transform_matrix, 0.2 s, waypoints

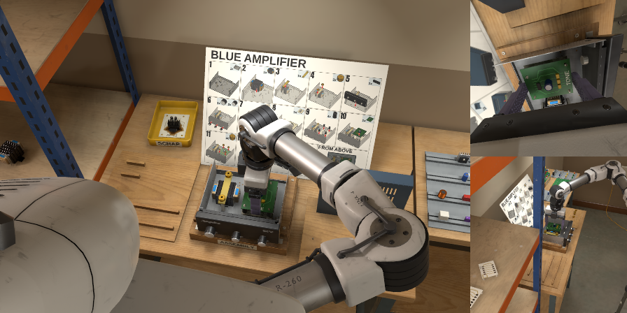R 683 -73 75, 0 1 -100, -100 -2 0, 87. Base. Camera 75 -190 961, 61 17 -77, 21 -98 -4
matrix: 0.015 -1.000 0.002 0.683 -1.000 -0.015 0.005 -0.073 -0.005 -0.002 -1.000 0.075; gripper: 0.087
base: 0.000 0.000 0.000

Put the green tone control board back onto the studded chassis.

matrix: 0.015 -1.000 0.003 0.683 -1.000 -0.015 0.005 -0.073 -0.005 -0.003 -1.000 0.075; gripper: 0.098
